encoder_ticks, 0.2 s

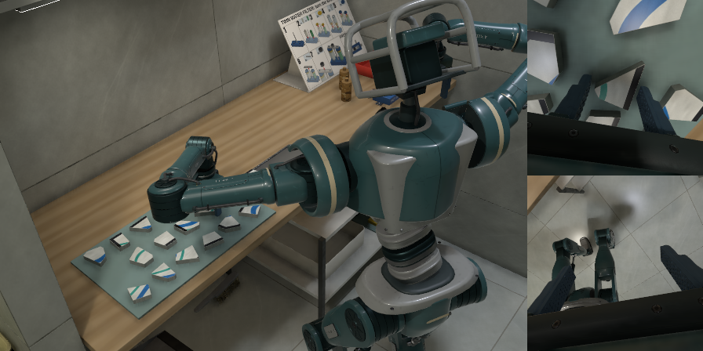R joints 147 66 -115 129 -56 98 -119, 293 -253 265, 0 0 -100, 0 -100 0, 110. L joints 84 79 -96 111 -96 79 155, 388 392 27, 1 0 -100, 84 54 1, 59. Torso joints 369. Base. Camera -832 646 1033, 76 -27 -59, -37 -93 -6
3717,2796,745,3521,1416,3163,698,110,3001,2950,956,3306,958,2944,3811,59,369,0,0,2048

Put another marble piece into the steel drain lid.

3717,2795,745,3521,1416,3163,698,110,3000,2949,957,3301,965,2946,3806,42,369,0,0,2048
